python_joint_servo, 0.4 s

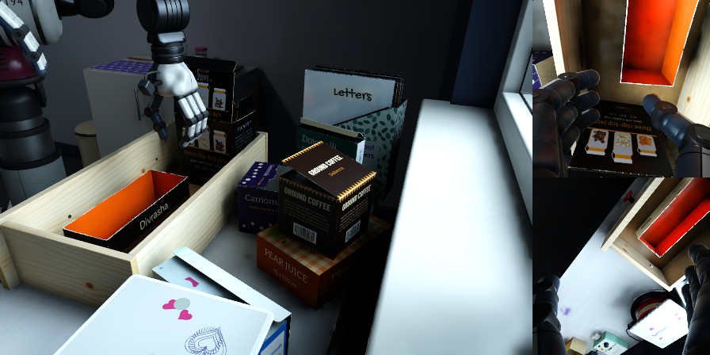R joints 140 -12 44 68 -24 -73 -42, 538 70 372, 0 0 -100, 0 100 0, 126, tips 0 -75 145, 23 74 147, 0 74 147, -23 74 147. L joints 145 6 -14 111 11 -29 21, 482 350 202, 1 0 -100, -70 -71 0, 45, tips 0 32 145, 23 -30 146, 0 -30 146, -23 -30 146. Torso joints 213. Camera 1257 226 495, -82 34 -46, 38 92 0
right.servo_j([2.442, -0.204, 0.767, 1.186, -0.417, -1.266, -0.739])
right.gripper.move(0.126)
right.move_thumb(0.000, -0.075, 0.145)
right.move_index(0.023, 0.074, 0.147)
right.move_middle(0.000, 0.074, 0.147)
right.move_ring(-0.023, 0.074, 0.147)
left.servo_j([2.530, 0.102, -0.252, 1.941, 0.186, -0.503, 0.374])
left.gripper.move(0.045)
left.move_thumb(0.000, 0.032, 0.145)
left.move_index(0.023, -0.030, 0.146)
left.move_middle(0.000, -0.030, 0.146)
left.move_ring(-0.023, -0.030, 0.146)
torso.move(0.213)

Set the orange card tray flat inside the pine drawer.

right.servo_j([2.444, -0.204, 0.767, 1.187, -0.417, -1.265, -0.738])
left.servo_j([2.547, 0.096, -0.258, 1.937, 0.183, -0.528, 0.376])
left.move_thumb(0.000, 0.033, 0.145)
left.move_index(0.023, -0.030, 0.147)
left.move_middle(0.000, -0.030, 0.147)
left.move_ring(-0.023, -0.031, 0.147)
